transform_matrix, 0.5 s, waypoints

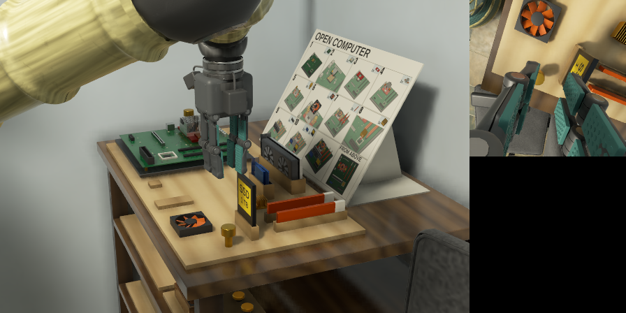R 559 -379 151, 1 1 -100, 93 -36 1, 29. Camera -215 -1078 544, 71 62 -35, 66 -76 -1
matrix: 0.360 0.933 0.013 0.559 0.933 -0.360 0.006 -0.379 0.011 0.010 -1.000 0.151; gripper: 0.029

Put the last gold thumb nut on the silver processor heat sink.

matrix: 0.215 0.976 0.008 0.542 0.977 -0.215 -0.007 -0.401 -0.005 0.010 -1.000 0.092
